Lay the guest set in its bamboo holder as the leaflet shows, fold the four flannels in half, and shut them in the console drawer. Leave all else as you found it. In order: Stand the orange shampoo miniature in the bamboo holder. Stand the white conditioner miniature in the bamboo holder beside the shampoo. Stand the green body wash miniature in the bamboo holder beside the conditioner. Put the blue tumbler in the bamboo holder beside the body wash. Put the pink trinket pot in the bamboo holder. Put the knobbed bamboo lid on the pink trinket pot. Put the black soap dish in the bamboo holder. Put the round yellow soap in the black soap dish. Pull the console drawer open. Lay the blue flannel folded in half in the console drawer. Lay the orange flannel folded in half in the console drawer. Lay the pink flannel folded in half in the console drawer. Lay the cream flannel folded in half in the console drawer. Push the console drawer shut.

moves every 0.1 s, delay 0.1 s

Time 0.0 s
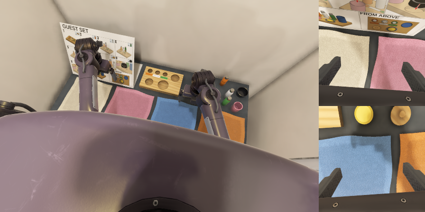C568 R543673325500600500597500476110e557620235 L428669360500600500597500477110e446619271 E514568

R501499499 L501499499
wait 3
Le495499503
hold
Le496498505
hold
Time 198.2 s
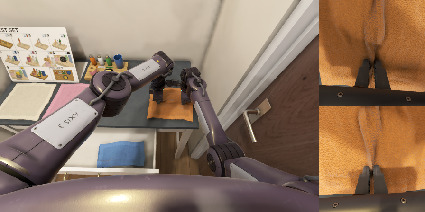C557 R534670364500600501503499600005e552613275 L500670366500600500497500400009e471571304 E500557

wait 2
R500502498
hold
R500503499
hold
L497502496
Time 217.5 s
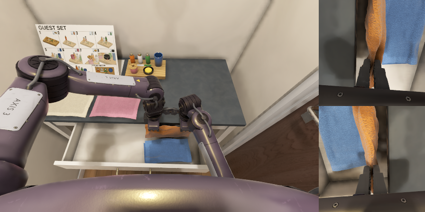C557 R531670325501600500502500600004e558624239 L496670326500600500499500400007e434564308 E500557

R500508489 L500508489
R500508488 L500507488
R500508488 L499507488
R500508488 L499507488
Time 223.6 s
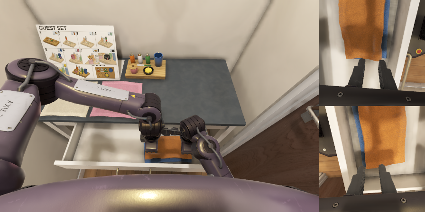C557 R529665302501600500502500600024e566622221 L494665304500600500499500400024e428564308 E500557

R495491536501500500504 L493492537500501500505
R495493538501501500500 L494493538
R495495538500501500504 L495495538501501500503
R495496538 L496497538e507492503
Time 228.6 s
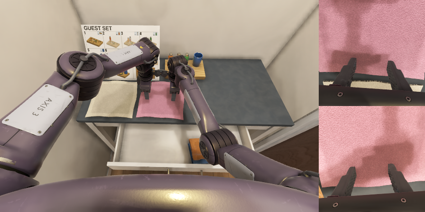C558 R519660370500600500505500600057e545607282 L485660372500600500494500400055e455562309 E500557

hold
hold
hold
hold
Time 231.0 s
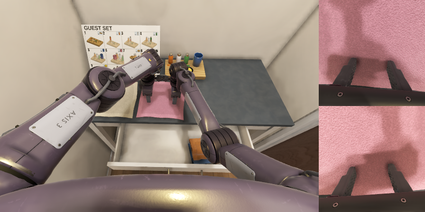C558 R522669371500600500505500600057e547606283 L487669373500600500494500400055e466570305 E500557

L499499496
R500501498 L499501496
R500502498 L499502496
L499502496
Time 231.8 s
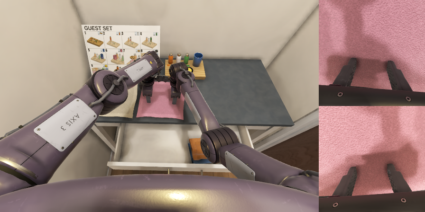C557 R522670371500600500506500600054e547606284 L487670373500600500494500400055e468571304 E500557

R500503499500500500496 L499502496500500500496
hold
R500503498500500500497 L499502496500500500496
L499503496
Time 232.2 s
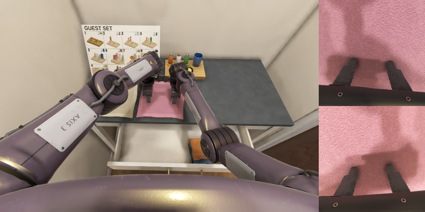C557 R522670371500600500506500600049e547606284 L487670373500600500494500400055e468571304 E500557

R500500499 L499499497
hold
L499500497500500500497
R500500499 L499499497
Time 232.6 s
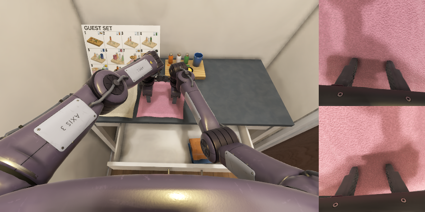C557 R522670371500600500506500600049e547606284 L487670373500600500494500400049e468571304 E500557

hold
hold
L499500497
R500502499 L499501497
L499502497
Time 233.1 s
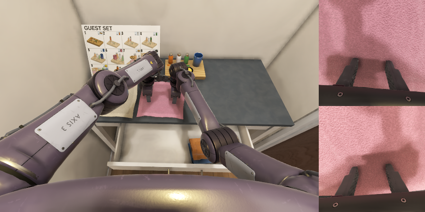C557 R522670371500600500506500600049e547606284 L487670373500600500494500400048e468571304 E500557

R500502499
R500503499
R500503499500500500494 L499502497500500500495
L499503497
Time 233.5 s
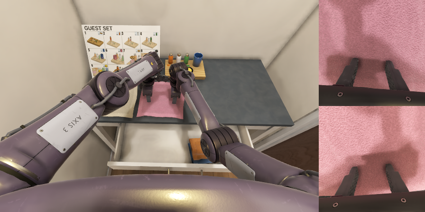C557 R522670371500600500506500600049e547606284 L487670374500600500494500400048e468572304 E500557

R500504499
hold
R500503499
hold
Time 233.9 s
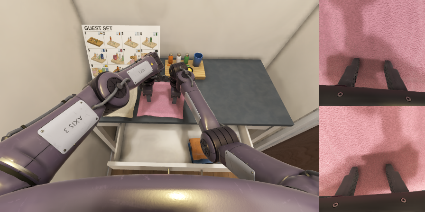C557 R522670372500600500506500600049e547606285 L487670374500600500494500400044e469572304 E500557

hold
hold
R500503499500500500493 L499502496500500500493
hold
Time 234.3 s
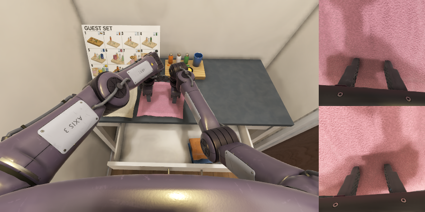C557 R522670372500600500506500600044e547606285 L487670374500600500494500400044e469572304 E500557

L499503496
L499503496500500500504
R500504499500500500494 L499503496500500500493
hold
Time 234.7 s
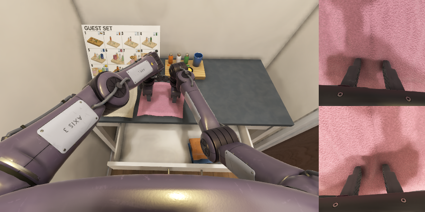C557 R522670372500600500506500600037e547606285 L487670374499600500494500400038e469572304 E500557

hold
R500503498 L499502496500500500504
R500503498500500500493 L499503496500500500493
hold
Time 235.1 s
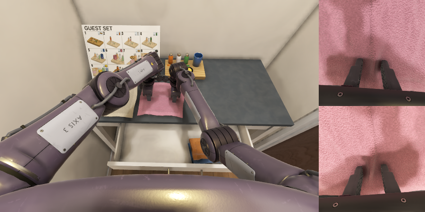C557 R522670372500600500506500600032e547606285 L487670374499600500494500400032e468572304 E500557

hold
R500504498
R500504498500500500493 L498503496500500500493
hold
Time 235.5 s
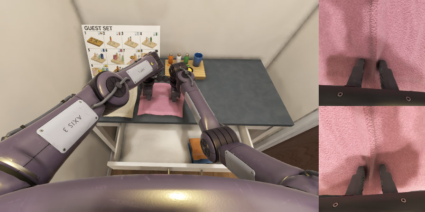C557 R522670372500600500506500600026e547606285 L487670374499600500494500400026e468572304 E500557

R500503499500500500493 L498503496500500500493
hold
R500503499500500500493 L499503497500500500493
R500503499500500500493 L499503497500500500493
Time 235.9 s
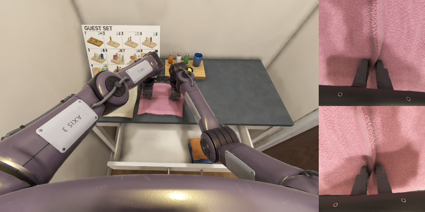C557 R522670372500600500506500600014e547606285 L487670374500600501494501400015e468572304 E500557

hold
hold
hold
R500504499
hold
R500503499
hold
hold
hold
R500504499
hold
hold
hold
R501503499
hold
hold
R500504499
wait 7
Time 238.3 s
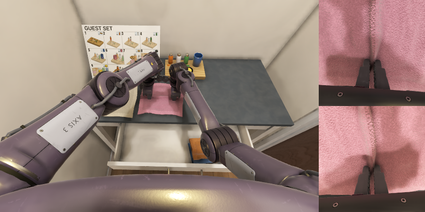C557 R522670372500600500506500600007e547606285 L487670374499600500494500400007e469572304 E500557

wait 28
R500499499 L498500497e495497503
R500494499 L498495497e490491506
R500488499 L498489497e487486508
R500482497 L498482496500499500500
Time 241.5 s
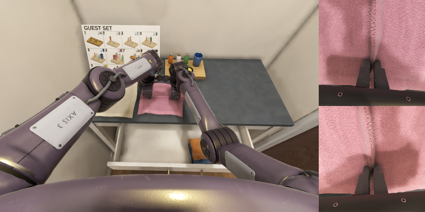C558 R522669371500600500506500600006e547606283 L487669373500600500494500400006e466570305 E500557

R500479496500499500500 L499477494
R500479496 L499476493500499500500
R499478498500499499500 L498477494
R499479498500499499500 L498479495500499499500
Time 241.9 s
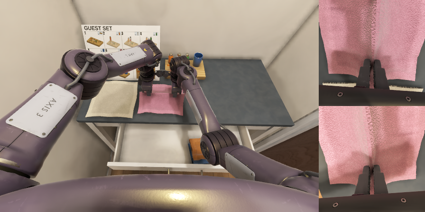C558 R522660370500600500505500600006e547607282 L487660372500600500495500400006e458561309 E500557

R499479498500499500500 L498479496
R500479498500499500500 L498478496500499500500
R500478498500498500500 L499478496500498500500
R500478497 L499479495
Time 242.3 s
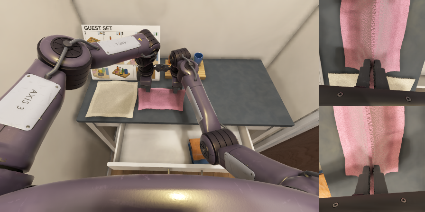C558 R522651370500600500503500600006e546607282 L486651371500600501497501400006e451554310 E500557

R500480498 L499480496
R499482498 L499482497500499500500
R499485498 L499486497
R500489499500499500500 L499489496
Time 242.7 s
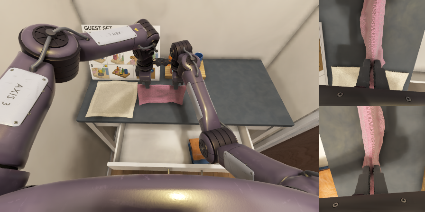C558 R521642369500600500502500600006e545606283 L486642370501600501499501400006e447548310 E500557

R501494499 L500494497
hold
hold
hold
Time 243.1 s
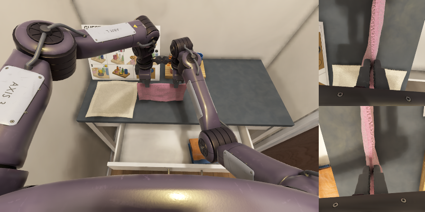C558 R522640369500600500501500600006e545605284 L486640370501600501499501400006e446547310 E500557

R500499498
hold
L500500499
L501500500
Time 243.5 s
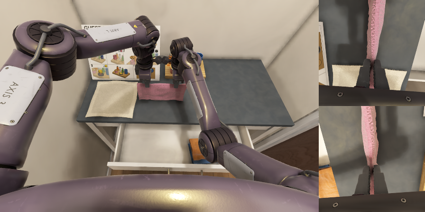C558 R522640369500600500501500600006e545606283 L486640370501600501499501400006e446547310 E500557

hold
hold
hold
hold
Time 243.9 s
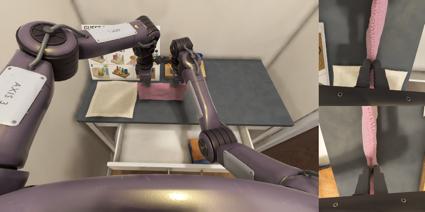C558 R521640369500600500501500600006e545606283 L487641370500600501499501400006e447547310 E500557

hold
hold
hold
hold
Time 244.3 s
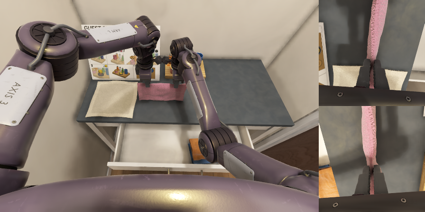C558 R522640369500600500501500600006e545606283 L487641370500600501499501400006e447547310 E500557

hold
hold
R499499494 L498500493e501498500
R498500488e500504495 L497500488e494496500
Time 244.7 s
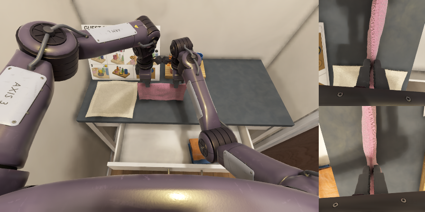C558 R521641369500600500501500600006e545606283 L486641370500600501499501400006e447547310 E500557

R497500483e500512492 L496499482500500500500
R496501479 L495499477
R494498477 L495498476
R495500474 L495500474
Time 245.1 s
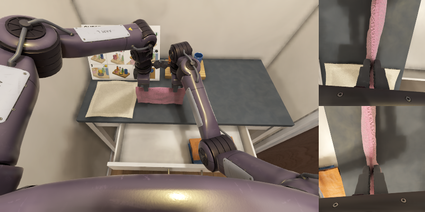C558 R520640362500600500501500600006e545610278 L485641362500600501499501400006e440544310 E500557

R495500474 L495499474
R495501475 L496499474
R496502475 L496501473
R496502475 L496502474
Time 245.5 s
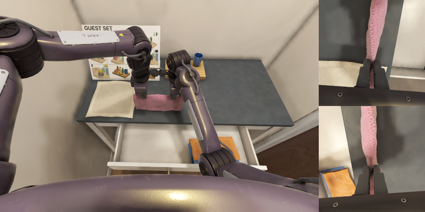C558 R518641351500600500501500600006e546615270 L483641351500600501499501400006e430543309 E500557

R496502474 L496502474
R497503474 L497503474
R498505475e507507484 L497504474e491500497
R498505475 L497504474
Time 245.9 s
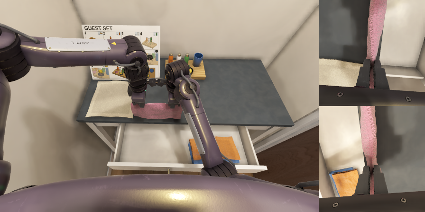C557 R516642340500600500501500600006e547619261 L482642340500600501499501400006e423544307 E500557

R498505475 L498504474499500500500
R498506475 L498506475
R497507475 L498506475
R498507475 L498507475
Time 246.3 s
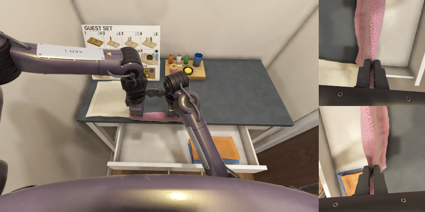C557 R515645329500600500501500600006e551622253 L480645329500600500499500400006e418545305 E500557

R498509476 L498509476
R498512479 L498512478
R499517486 L499516485500500501500
R500521494 L499521493
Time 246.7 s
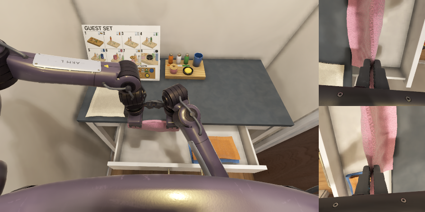C557 R515650320500600500501500600006e555623244 L480650320500600500499500400006e415548304 E500557

R500523502 L500523502e508510503
R501522508 L500522508
R501520510 L500520510
R500517510 L500518509
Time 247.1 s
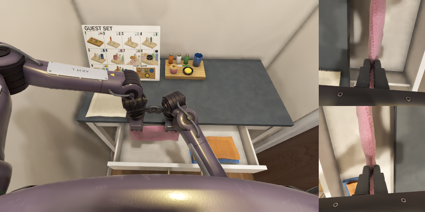C557 R514660321500600500501500600006e556623242 L479660322499600500499500400006e418553305 E500557

R500513508 L500513508
R501509506 L500509506
R501505502 L501504503
hold
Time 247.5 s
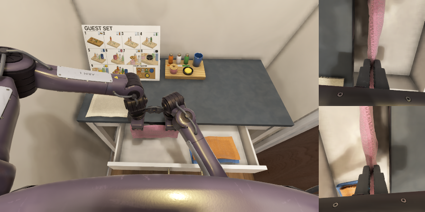C557 R514666325500600500501500600006e555623244 L479666325499600500499499400006e420556306 E500557

R500499499
hold
hold
hold
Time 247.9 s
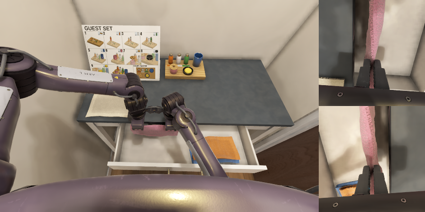C557 R514666325500600500501500600006e555623245 L479666325500600500499500400006e420557306 E500557

hold
L501499500
hold
hold
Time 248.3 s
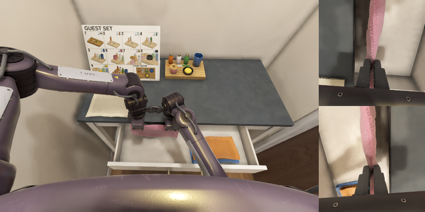C557 R514666325500600500501500600006e555623245 L479666325500600500499500400006e421557306 E500557

hold
hold
hold
hold
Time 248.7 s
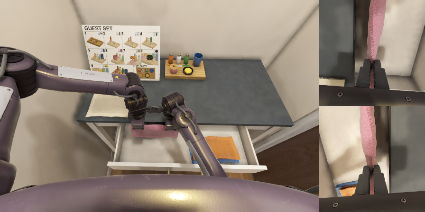C557 R514666325500600500501500600006e555623245 L479666326500600500499500400006e421557306 E500557

hold
hold
hold
hold
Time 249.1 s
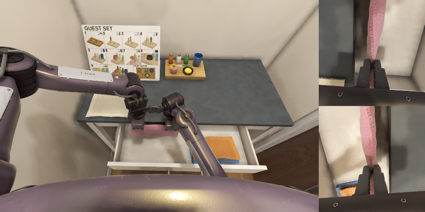C557 R514666325500600500501500600006e555623245 L479666325500600500499500400006e421557306 E500557

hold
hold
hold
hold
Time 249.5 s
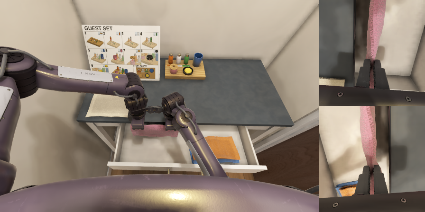C557 R514666325500600500501500600006e555623245 L479666325500600500499500400006e421557306 E500557

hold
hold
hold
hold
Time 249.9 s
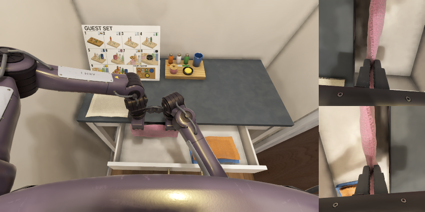C557 R514666325500600500501500600006e555623245 L479666325500600500499500400006e421557306 E500557

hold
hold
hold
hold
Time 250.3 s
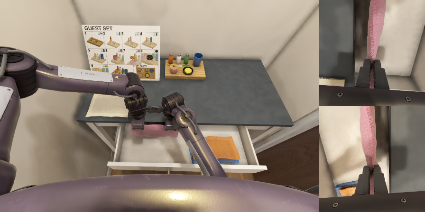C557 R514666325500600500501500600006e555623245 L479666326500600500499500400006e421557306 E500557

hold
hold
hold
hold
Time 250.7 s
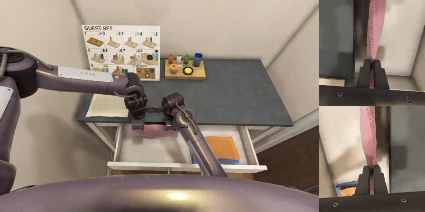C557 R514666325500600500501500600006e555623245 L479666325500600500499500400006e421557306 E500557

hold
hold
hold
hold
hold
